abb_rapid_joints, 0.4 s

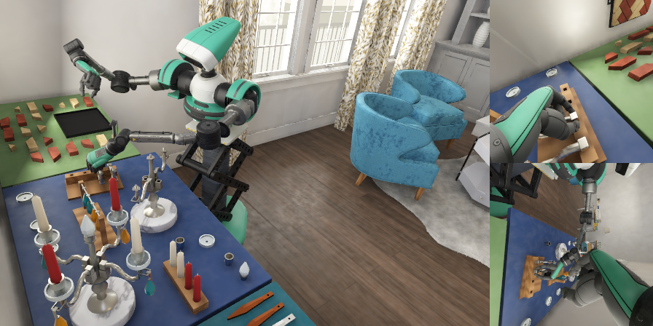R joints 66 62 -15 94 117 -97 -93, 499 -301 319, 58 27 -77, -40 92 2, 14, tips 15 26 124, 15 67 126, 6 43 74, -10 41 66, -21 39 59. L joints 90 9 -89 66 79 -43 38, 602 -151 63, -18 -35 -92, -88 47 0, 5, tips 15 -33 124, 16 -62 125, 6 -44 75, -10 -40 66, -22 -39 59. Torso joints 201. Base. Camera 1303 982 891, -73 -43 -52, -56 83 9
T_ROB_R: MoveAbsJ [65.8,62.5,-14.8,93.7,116.8,-96.9,-92.8], vmax, fine, tool0;
T_ROB_R: g_MoveTo 13.7;
T_ROB_R: Set_thumb [14.6,26.4,124.2];
T_ROB_R: Set_index [14.9,66.8,125.6];
T_ROB_R: Set_middle [6.1,43.4,74.2];
T_ROB_R: Set_ring [-9.9,40.7,65.8];
T_ROB_R: Set_little [-21.3,39.3,59.3];
T_ROB_L: MoveAbsJ [90.1,9.0,-88.6,65.9,79.4,-42.7,38.1], vmax, fine, tool0;
T_ROB_L: g_MoveTo 4.9;
T_ROB_L: Set_thumb [15.0,-33.1,124.5];
T_ROB_L: Set_index [15.5,-62.0,125.5];
T_ROB_L: Set_middle [5.8,-43.9,74.7];
T_ROB_L: Set_ring [-9.9,-40.3,66.0];
T_ROB_L: Set_little [-21.7,-39.1,59.2];
Set_torso [200.7];
Set_base [0.0,0.0,0.0];

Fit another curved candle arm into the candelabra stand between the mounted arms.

T_ROB_R: MoveAbsJ [65.7,62.5,-14.8,93.8,116.8,-96.9,-92.7], vmax, fine, tool0;
T_ROB_R: Set_thumb [14.3,26.5,124.2];
T_ROB_R: Set_index [14.8,65.8,125.6];
T_ROB_R: Set_middle [5.8,43.9,74.1];
T_ROB_R: Set_little [-21.0,39.5,59.3];
T_ROB_L: MoveAbsJ [90.4,9.1,-88.4,66.1,79.5,-43.1,38.1], vmax, fine, tool0;
T_ROB_L: g_MoveTo 0.0;
T_ROB_L: Set_thumb [18.1,-61.5,112.2];
T_ROB_L: Set_index [20.8,-31.8,111.6];
T_ROB_L: Set_middle [5.8,-44.0,69.9];
T_ROB_L: Set_ring [-9.9,-40.3,61.8];
T_ROB_L: Set_little [-20.1,-39.1,54.9];
